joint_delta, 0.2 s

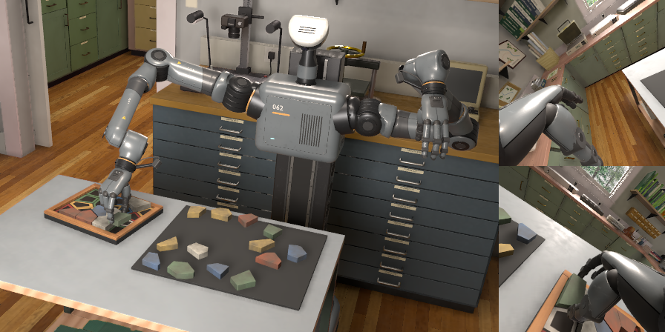R joints 77 105 -100 101 -103 25 -142, 546 -435 64, 10 1 -100, 98 -19 9, 35, tips 16 10 124, 26 78 125, 6 45 64, -14 42 57. L joints -14 84 64 134 91 -108 48, 370 401 384, 0 0 -100, -96 -29 0, 96, tips 17 13 122, 29 -106 123, 6 -107 125, -18 -107 121. Torso joints 606. Base. Camera 1947 373 990, -87 -25 -42, -30 95 6

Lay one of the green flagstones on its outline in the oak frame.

R503491505498475517524485t501508500i499492499m500500500r500500500 B500500500
